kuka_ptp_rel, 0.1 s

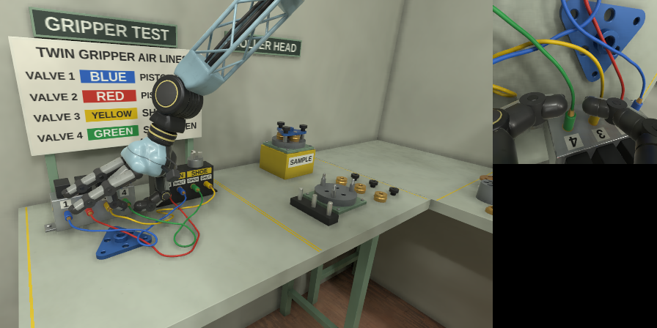R joints 36 76 35 77 -30 22 -68, 894 -123 40, 32 27 -91, 34 86 37, 16, tips 0 -20 158, 30 124 157, 0 19 160, -30 123 158. Torso joints 742. Camera 418 326 369, 37 -87 -33, -91 -41 5

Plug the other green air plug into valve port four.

PTP_REL {A1 -0.51, A2 -2.84, A3 -1.58, A4 3.47, A5 0.03, A6 -2.16, A7 1.99}
GRIP(28.6)
SET_thumb({thumb_x 0.0, thumb_y -3.5, thumb_z 0.7})
SET_middle({middle_x 0.0, middle_y 3.2, middle_z 0.2})
